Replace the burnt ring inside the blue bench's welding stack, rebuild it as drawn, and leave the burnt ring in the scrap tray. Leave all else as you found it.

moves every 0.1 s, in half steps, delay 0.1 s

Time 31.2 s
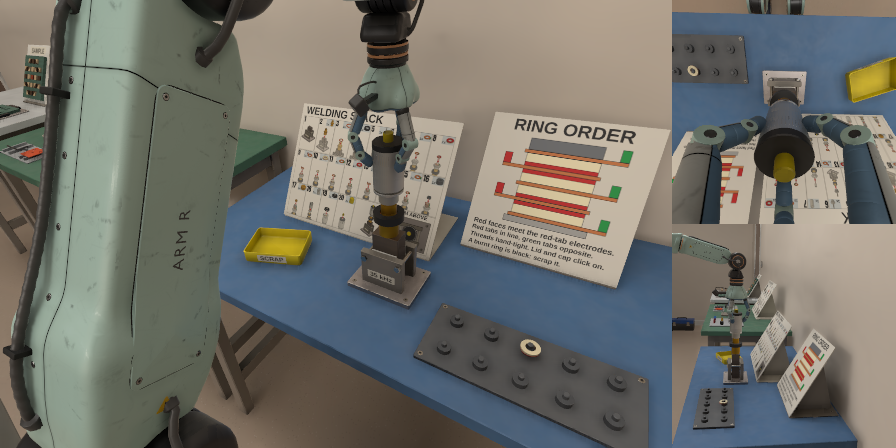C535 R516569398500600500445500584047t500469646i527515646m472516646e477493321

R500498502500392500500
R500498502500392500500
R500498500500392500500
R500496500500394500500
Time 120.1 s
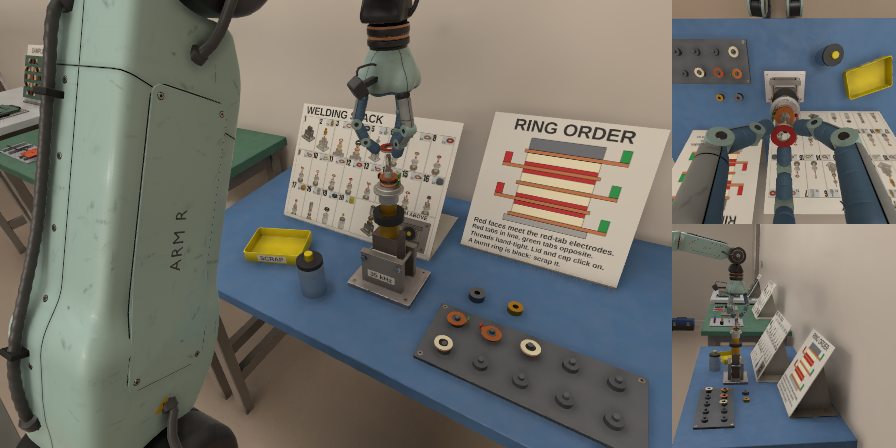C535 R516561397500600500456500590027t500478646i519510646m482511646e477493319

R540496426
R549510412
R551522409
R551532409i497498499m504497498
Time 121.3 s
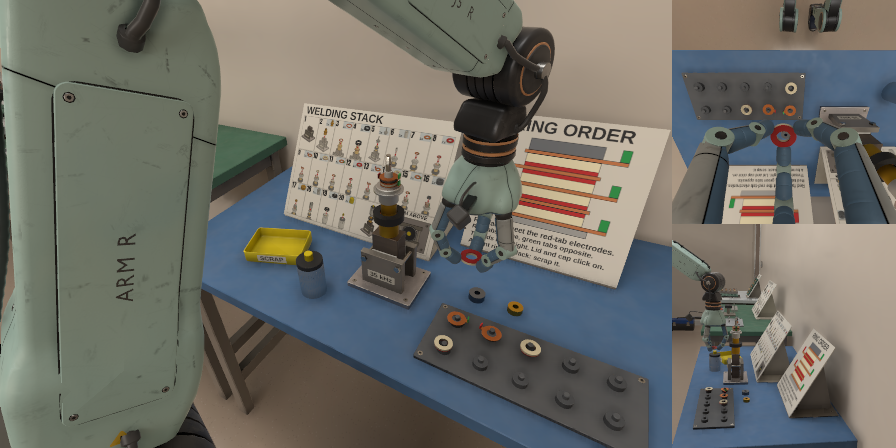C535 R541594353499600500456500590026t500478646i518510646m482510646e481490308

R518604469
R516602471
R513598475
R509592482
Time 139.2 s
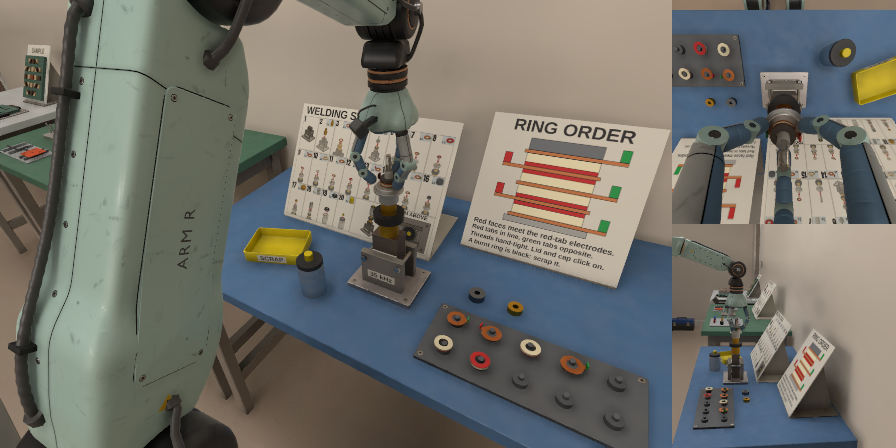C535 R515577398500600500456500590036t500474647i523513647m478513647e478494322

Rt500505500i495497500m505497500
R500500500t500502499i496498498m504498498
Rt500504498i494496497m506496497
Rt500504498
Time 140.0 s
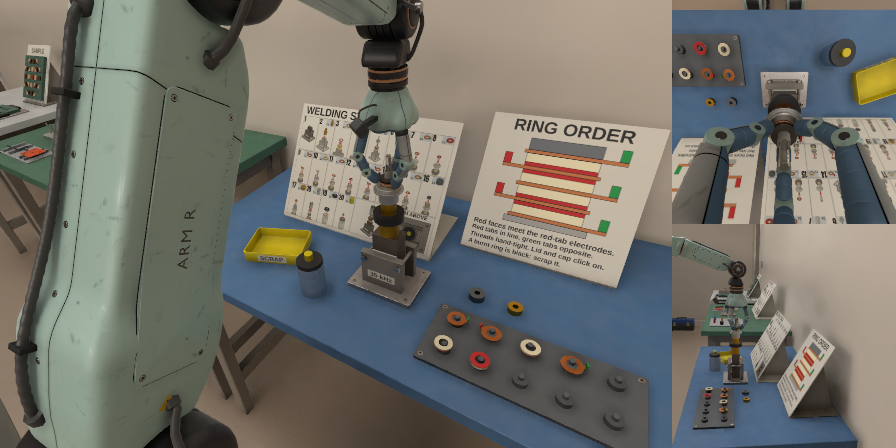C535 R516577398500600500456500590027t500479646i519511646m482510646e478494322

R500482500
R500478500
R500476500
R500482500
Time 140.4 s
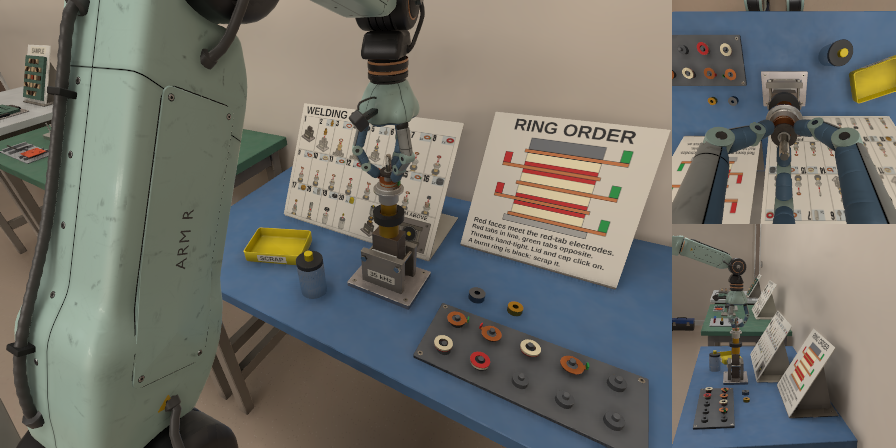C535 R516573398500600500456500590026t500479646i519511646m482510646e477494321

R500492500
hold
hold
hold
hold
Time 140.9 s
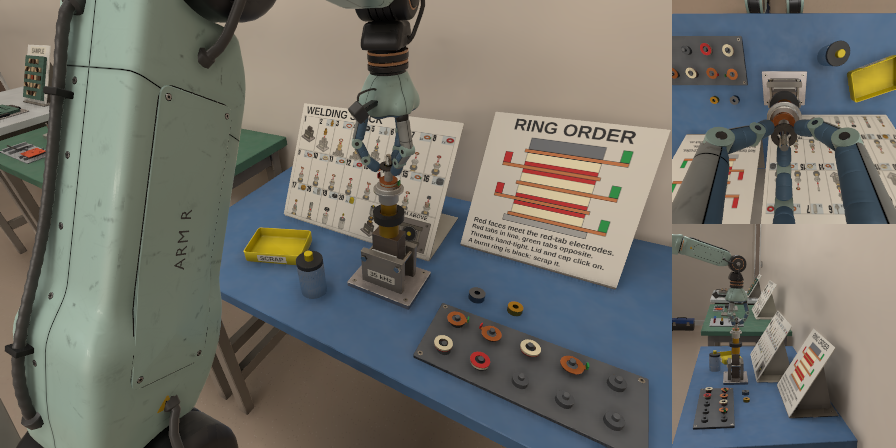C535 R516572398500600500456500590026t500479646i519511646m482510646e477493321

R500488500
R500474500
R498452502
R494438504500498500500
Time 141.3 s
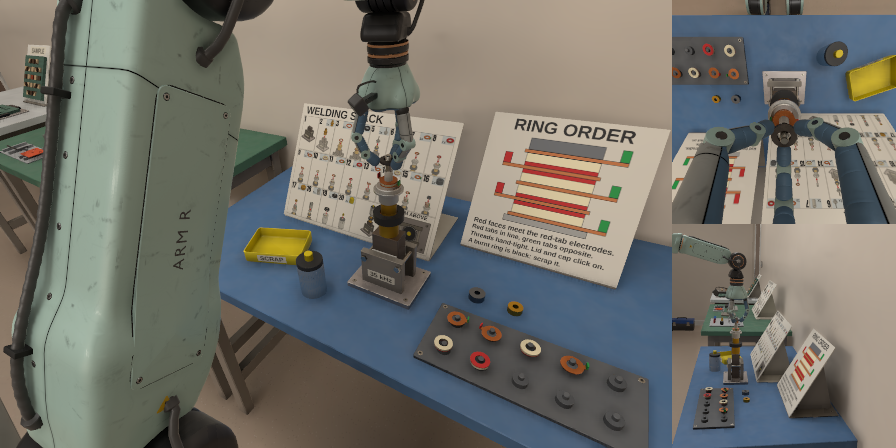C535 R516568398500600500456500590026t500479646i519511646m482510646e477493321

R477448511500496500500
R459468520500494500500
R436490531500492500500i496497499m504497499
R420508540500488502500
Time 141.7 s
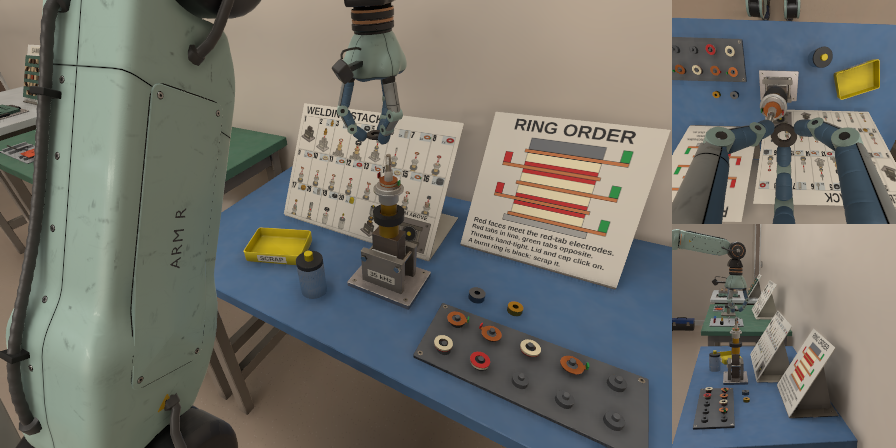C535 R507558402500600500452500588026t500479646i519511646m482510646e474493321

R412518545500486502500
R412522545500486500500
R414530542500486500500
R418542540502488502500
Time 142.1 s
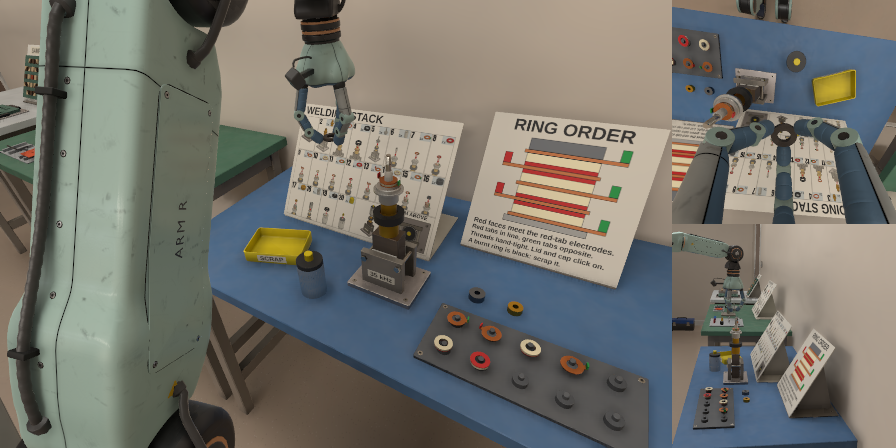C535 R489562411500600499444501583026t500479646i519511646m482510646e471494325

R426556536502488502500
R434566533500490500500
R442576529500492500500
R451584525502492502500
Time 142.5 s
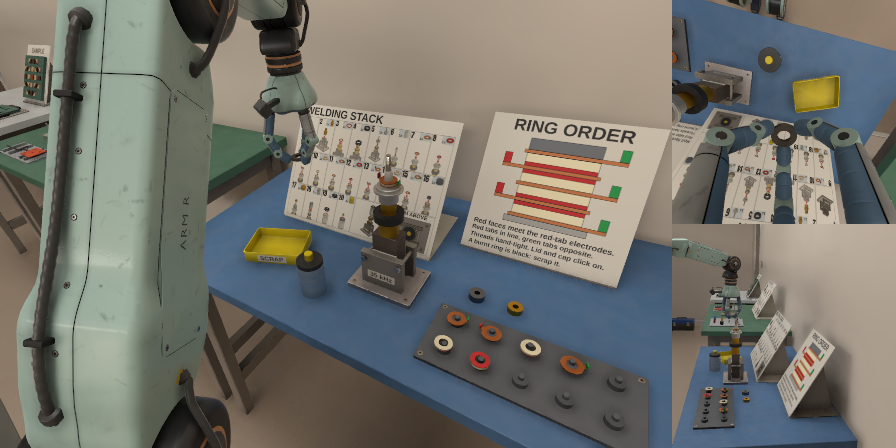C535 R473575418501600499437501578026t500479646i519511646m482510646e467497332

R455588522502492502500
R457592520500492500500
R457590522500492500500
R457592522502492502500
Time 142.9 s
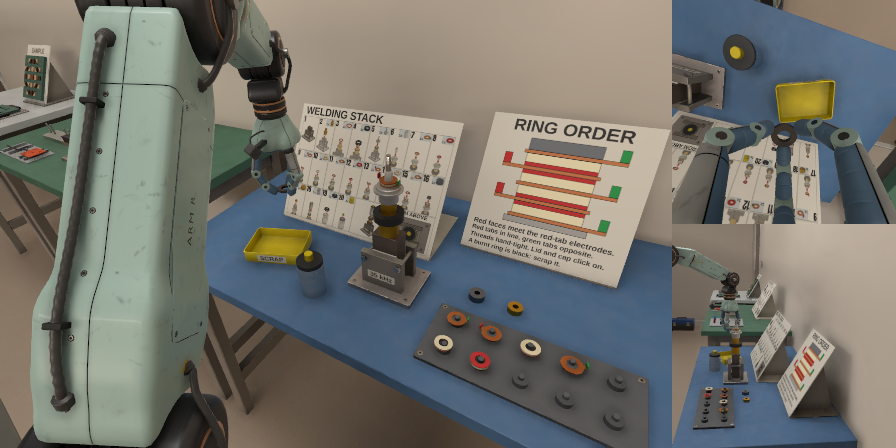C535 R463595423500600499432501574026t500479646i519511646m482510646e465503340

R459590520502492502500
R463588518502494500500
R469584514502496500500
R482574509500496500500
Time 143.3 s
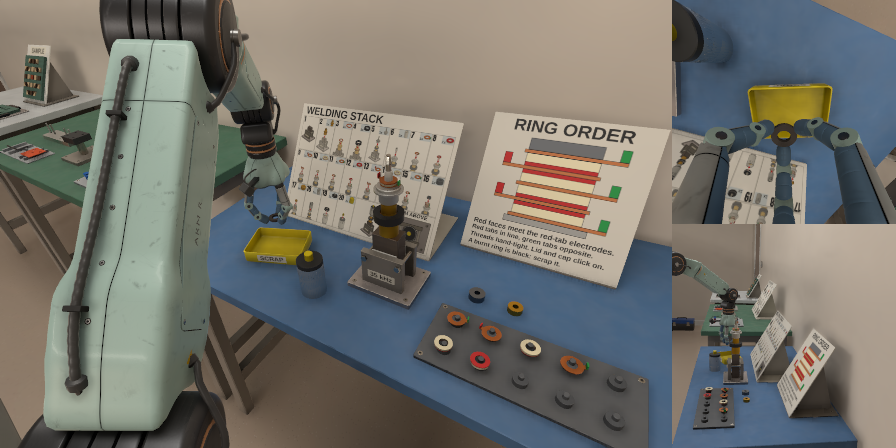C535 R454615427500600500429500570026t500479646i519511646m482510646e461511350

R492556506
R496534502i496496498m505498498
R498516500
R500504500
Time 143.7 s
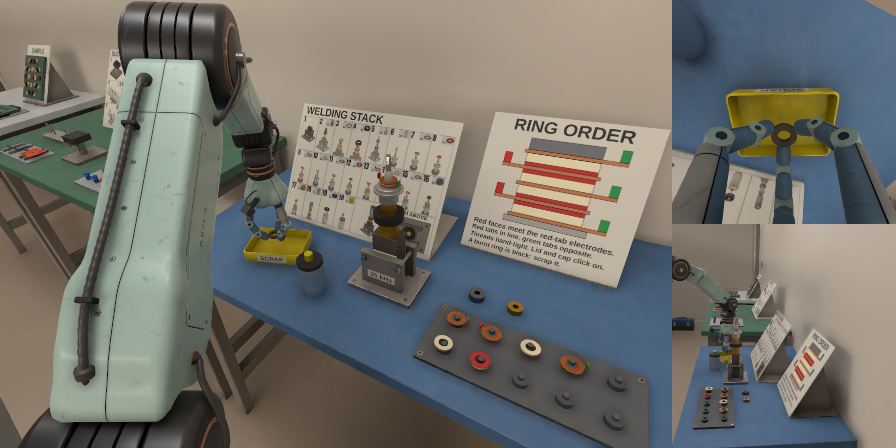C535 R452626428500600499428501569026t500479646i519510646m482510646e460517355

hold
hold
hold
R500510494
R501522490500498500500
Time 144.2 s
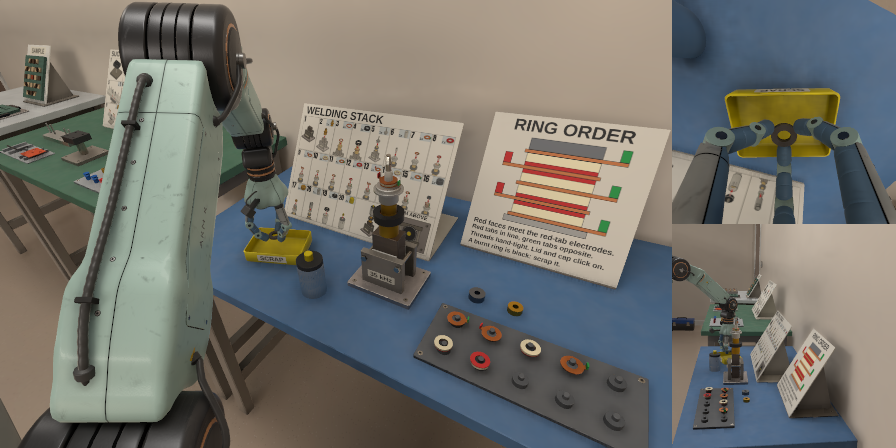C535 R452626428500600499428500569026t500479646i519510646m482510646e460517355

R500534492
R500538496
R500532498i495498498m503497498
R500520500
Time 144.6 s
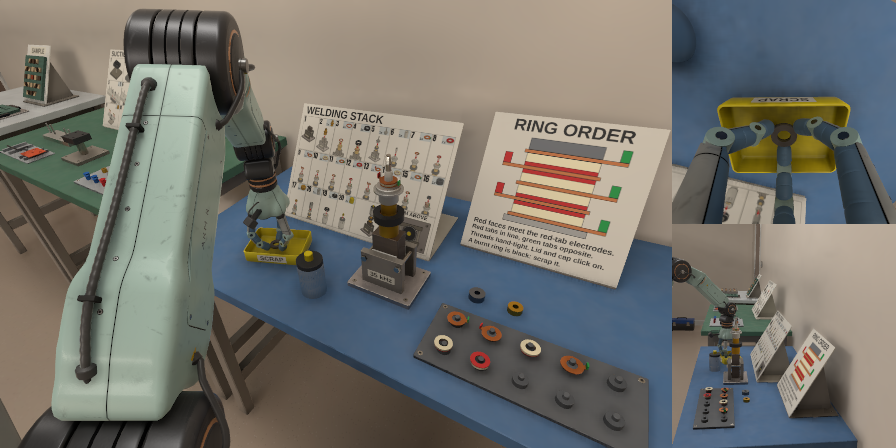C535 R452632427500600499427500568026t500479646i519510646m482510646e460519356

R500510500
hold
hold
hold
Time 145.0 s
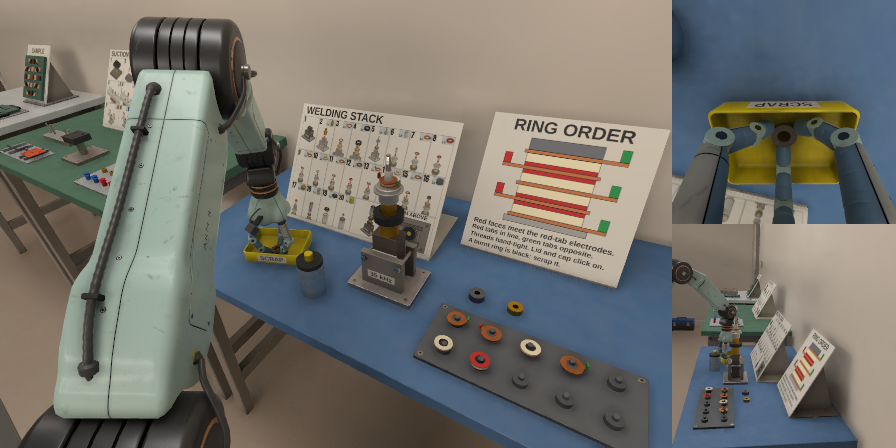C535 R452635427500600499427500568026t500479646i519511646m482510646e460521358

Rt500502499i498498499m502499499
R500498500t500499500i500499500m501500500
Rt500498500i502501500m498501500
R500496500t500496500i504502500m496502500
R500486500t500491500i508505500m491505500
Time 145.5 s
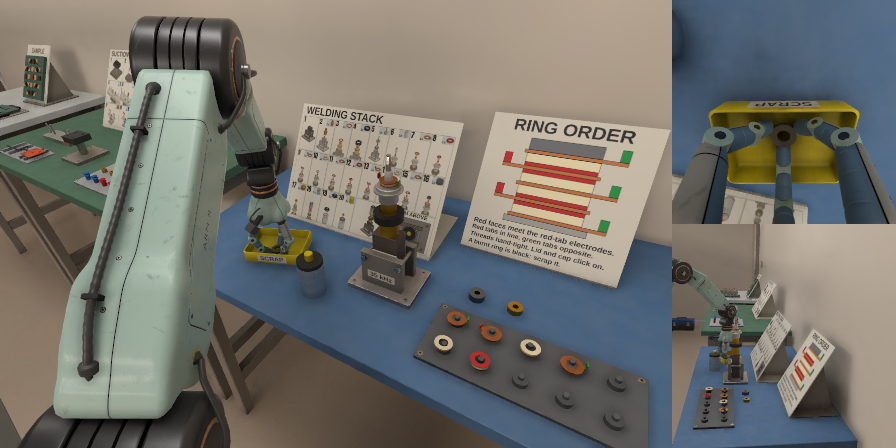C535 R452635427500600499427500568029t500477646i519511646m481510646e460520357

R500472500
R500446500
R502420496m498502500
R507406482
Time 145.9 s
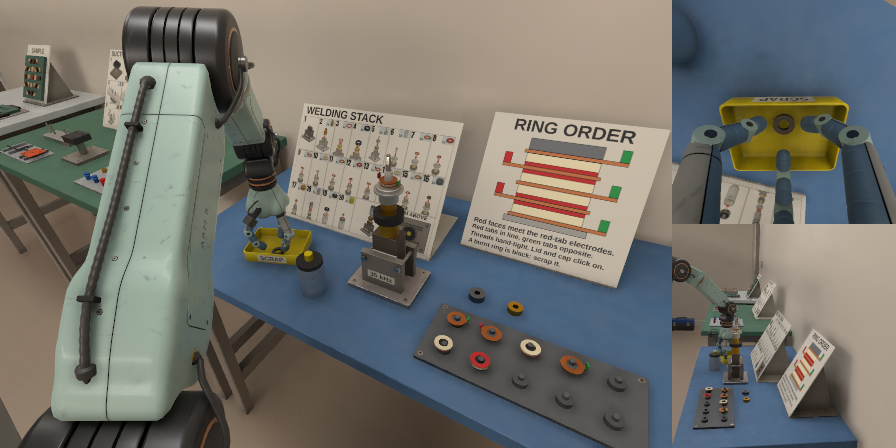C535 R452628427500600500427500568046t500469646i527515646m473515646e460517355

R514404467
R523418445
R532440422
R539466408
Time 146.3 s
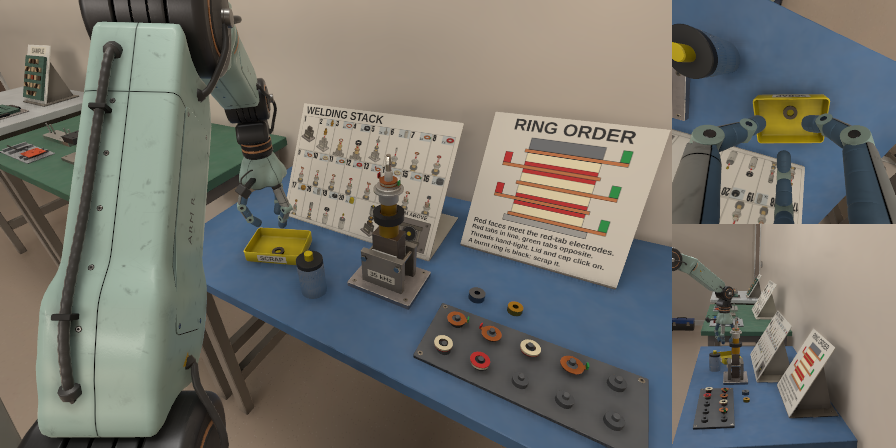C535 R455608420500600500427500568047t500468646i527516646m472516646e462505343

R543484402
R547492400
R549496404498504500500
R557498407498508500500
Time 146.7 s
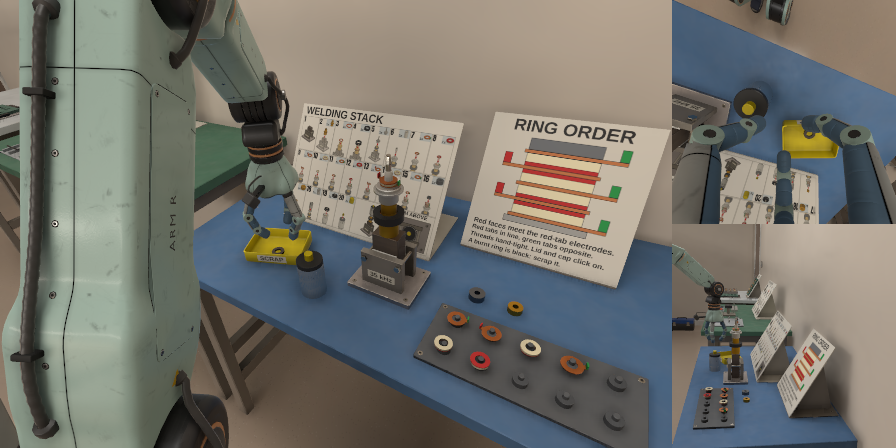C535 R465603399500600500427500568047t500468646i527516646m472516646e466493325

R565498411498510500500
R570498418498514500500
R576498424498518500500
R584500428498520498500
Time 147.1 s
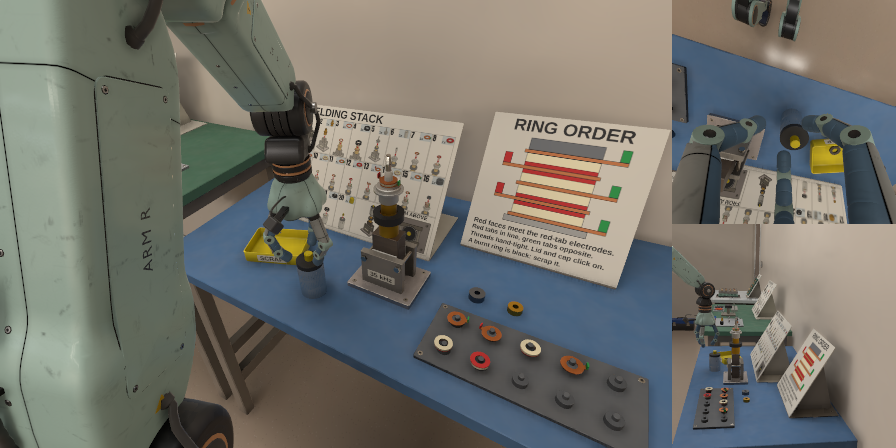C535 R479603379499600500433499574047t500468646i527516646m472516646e468487310

R590500435498522498500
R593504443498522498500
R597508449498520498500
R603512453498518498500
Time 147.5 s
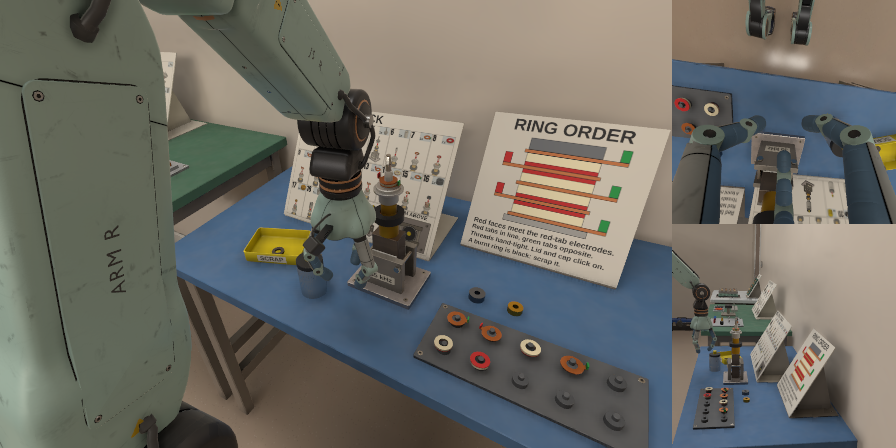C535 R501603363499600500447499585047t500468646i527516646m472516646e469486304

R602516461498514498500
R604520467500510498500
R605524475500506498500
R607528480
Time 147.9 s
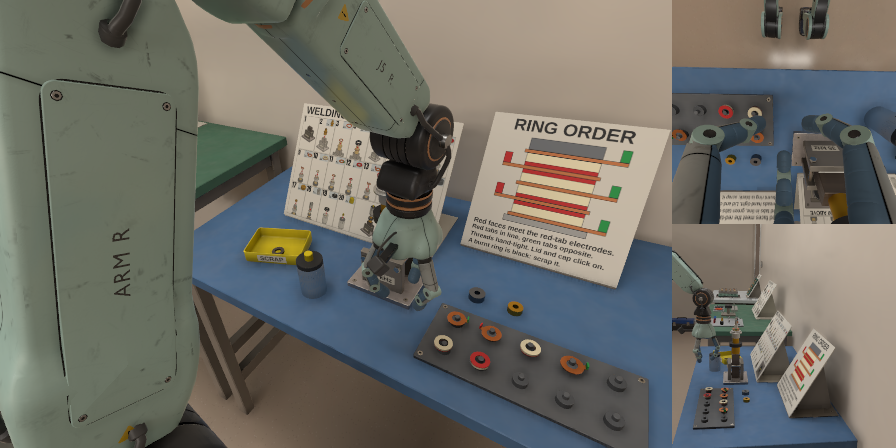C535 R520606356499600501455499589047t500468646i527516646m472516646e475487307

R605530483
R607532484
R607532484
R605534485
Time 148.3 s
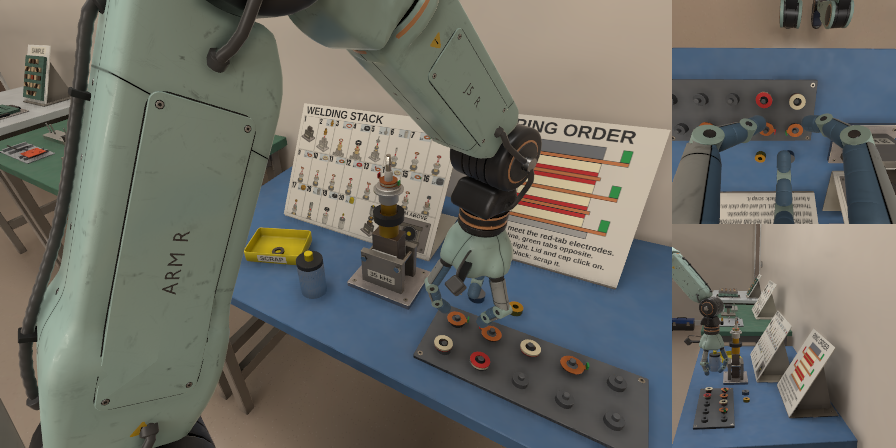C535 R547613351499600500455499589047t500468646i527516646m472516646e492496315

R597538487
R573554490
R548566493
R524556497
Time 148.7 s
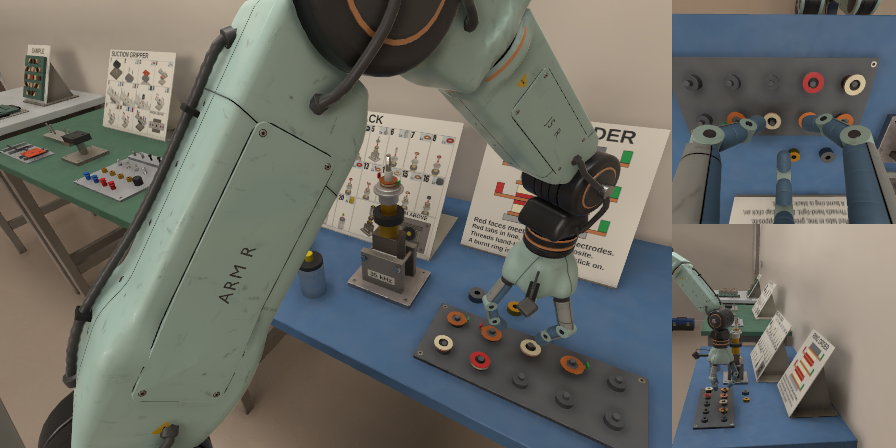C535 R563621349499600500455500589047t500468646i527516646m472516646e503504317

R508538500
R502520502
hold
R500500500
